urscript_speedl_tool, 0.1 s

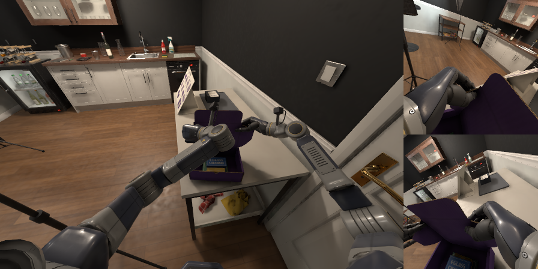R 171 399 509, -87 49 6, 6 -1 100, 0, tips 17 41 124, 23 52 125, 4 53 124, -12 52 122, -26 51 109. L -39 390 504, 5 58 82, 100 0 -6, 0, tips 16 -40 124, 22 -52 126, 4 -52 125, -13 -51 121, -27 -50 109. Base. Head 3 40. Camera 593, 0 65 76, 100 0 0

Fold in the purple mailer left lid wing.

speedl(in_tool([0.000, 0.000, 0.000, 0.00, 0.00, 0.00]), a=5) # right
rq_move(255) # right
set_thumb([0.000, 0.000, 0.000]) # right
set_index([0.000, 0.000, 0.000]) # right
set_middle([0.000, 0.000, 0.000]) # right
set_ring([0.000, 0.000, 0.000]) # right
set_little([0.000, 0.000, 0.000]) # right
speedl(in_tool([-0.006, 0.008, -0.001, 0.34, 0.00, -0.20]), a=5) # left
rq_move(255) # left
set_thumb([-0.011, 0.077, 0.065]) # left
set_index([0.006, -0.054, 0.030]) # left
set_middle([-0.002, -0.029, 0.022]) # left
set_ring([-0.002, -0.015, 0.006]) # left
set_little([0.000, 0.000, 0.000]) # left
set_base([0.000, 0.000, 0.00])
set_head([0.00, 0.00])
